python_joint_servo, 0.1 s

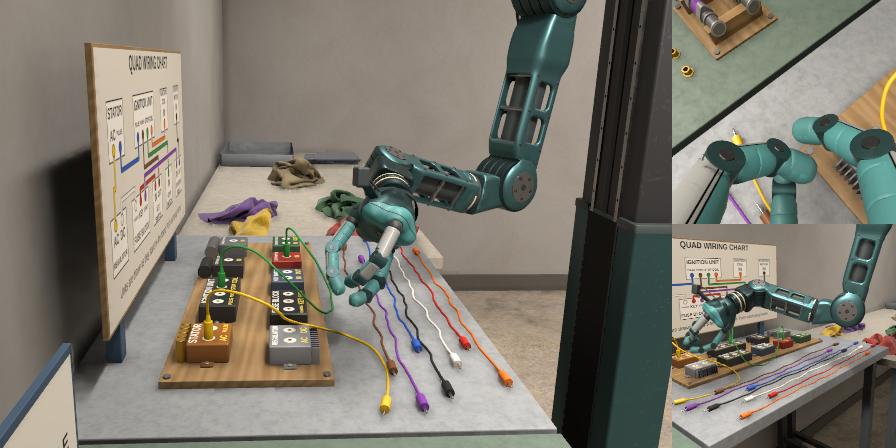R joints -26 5 101 66 -67 76, 446 333 1019, 44 59 -68, 42 -80 -42, 15, tips 0 15 130, 14 8 152, -14 8 152. Torso joints 811. Base. Camera 551 1150 1310, -10 -97 -24, -100 9 3
arm.servo_j([-0.446, 0.090, 1.759, 1.152, -1.176, 1.333])
arm.gripper.move(0.015)
arm.move_thumb(0.000, 0.015, 0.130)
arm.move_index(0.014, 0.008, 0.152)
arm.move_middle(-0.014, 0.008, 0.152)
torso.move(0.811)
base.move(0.000, 0.000, 0.000)

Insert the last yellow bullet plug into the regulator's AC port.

arm.servo_j([-0.463, 0.055, 1.716, 1.240, -1.058, 1.453])
arm.gripper.move(0.014)
